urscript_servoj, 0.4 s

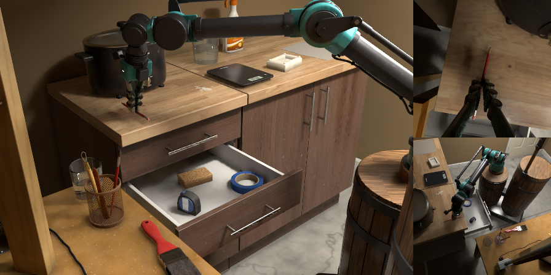R joints -88 56 94 -10 80 44, 281 869 914, 17 17 -97, 71 -71 0, 5. Camera -970 494 1441, 89 11 -45, 11 -99 -2
servoj([-1.5408, 0.9784, 1.6326, -0.1728, 1.3926, 0.7705])
rq_move(243)

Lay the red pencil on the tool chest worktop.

servoj([-1.5404, 0.9793, 1.6443, -0.1719, 1.3922, 0.7706])
rq_move(254)
